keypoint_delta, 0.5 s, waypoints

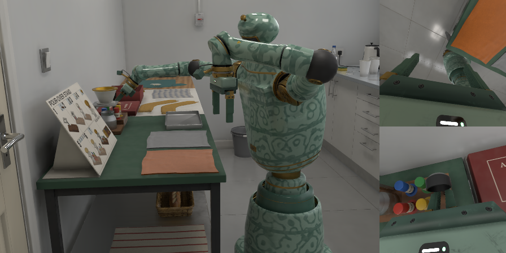R -400 391 2017, -68 73 -3, -6 -1 100, 12. L 97 277 1194, 0 100 0, -26 0 96, 110. Base. Camera 492, -1 25 97, 100 2 0

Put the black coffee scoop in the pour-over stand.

R500513500499501512500501487 L500500500
